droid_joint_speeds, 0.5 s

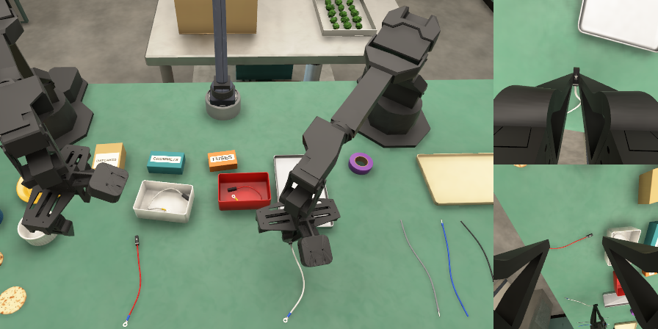R joints 30 20 72 0 89 -50, 454 -242 174, -2 -1 -100, -99 17 2, 66. L joints 40 33 74 0 71 49, 450 143 57, 3 -3 -100, -16 99 -4, 6. Camera 793 36 736, -62 3 -78, 3 100 1

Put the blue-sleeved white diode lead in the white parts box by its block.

[0.00, 0.00, 0.00, 0.00, 0.00, 0.00, 0.01, -0.06, -0.03, -0.69, 0.07, 0.44, -0.74, 0.95]
